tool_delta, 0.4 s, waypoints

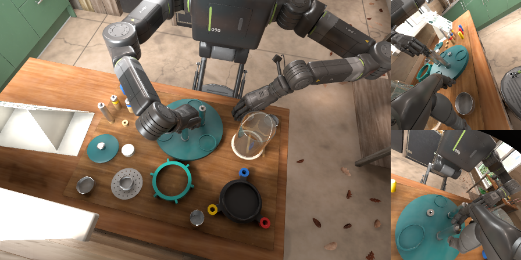R -30 625 328, 0 100 1, 66 -1 75, 28, tips 15 25 125, 24 68 125, 6 68 125, -10 40 66, -22 39 60. L 217 691 436, 0 100 0, 98 0 19, 96, tips 15 12 123, 21 -106 124, 4 -106 125, -13 -107 122, -28 -104 102. Base. Camera 755, 1 89 45, 100 -1 0

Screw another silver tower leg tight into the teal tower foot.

R500500500500500506477t500507500i500493500m500494500r500500499l500500500 L499501500 B500500500
